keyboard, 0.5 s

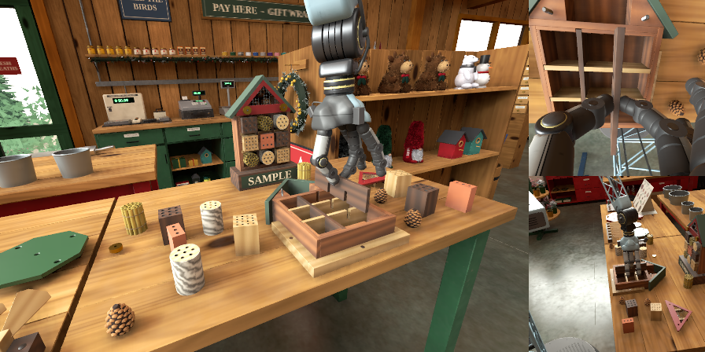R 162 187 524, 6 100 2, 92 -7 39, 1, tips 0 -14 175, 30 95 177, 0 10 177, -30 95 176. Base. Camera 325, -2 33 94, 100 5 0

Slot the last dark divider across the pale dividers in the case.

> f4 s1 x1
